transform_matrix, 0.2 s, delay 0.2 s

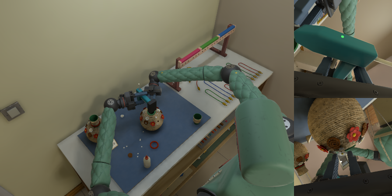R 775 -200 941, -60 76 -23, -80 -57 20, 23. L 757 -146 1062, -44 -90 0, 11 -5 99, 48. Base. Camera 53 427 2083, 51 -42 -75, -67 -74 -4
right matrix: -0.026 -0.796 -0.604 0.775 -0.306 -0.569 0.763 -0.200 -0.952 0.205 -0.228 0.941; gripper: 0.023
left matrix: 0.891 0.114 -0.439 0.757 -0.436 -0.053 -0.898 -0.146 -0.126 0.992 0.003 1.062; gripper: 0.048
base: 0.000 0.000 0.000

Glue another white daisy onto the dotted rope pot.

right matrix: -0.027 -0.796 -0.605 0.773 -0.303 -0.570 0.763 -0.198 -0.953 0.204 -0.226 0.935; gripper: 0.022
left matrix: 0.891 0.116 -0.439 0.758 -0.436 -0.053 -0.898 -0.146 -0.128 0.992 0.004 1.062; gripper: 0.047
